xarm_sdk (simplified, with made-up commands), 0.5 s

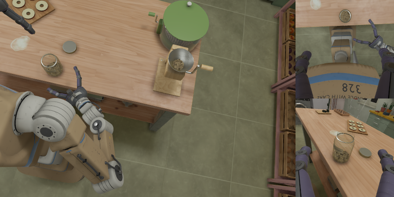R 251 -159 160, 61 76 -23, 80 -59 16, 126, tips 0 -74 146, 0 74 147. L 279 -49 497, 0 0 -100, 0 -100 0, 126, tips 0 75 146, 0 -74 147. Camera -63 -475 1175, 30 -7 -95, 19 -97 13
right.set_servo_cartesian([251.2, -159.0, 160.1, 145.7, -73.7, 86.9])
right.set_gripper_position(850)
right.move_thumb(0.0, -74.4, 146.1)
right.move_index(0.0, 73.7, 146.7)
left.set_servo_cartesian([279.2, -48.9, 497.4, -179.8, 0.1, 0.1])
left.set_gripper_position(850)
left.move_thumb(0.0, 74.6, 146.0)
left.move_index(0.0, -74.1, 146.5)

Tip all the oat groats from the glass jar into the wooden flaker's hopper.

right.set_servo_cartesian([265.3, -116.3, 102.5, 178.4, -74.1, 41.8])
right.move_index(0.0, 73.6, 146.8)
left.set_servo_cartesian([279.8, -48.8, 497.3, -179.8, 0.2, 0.0])
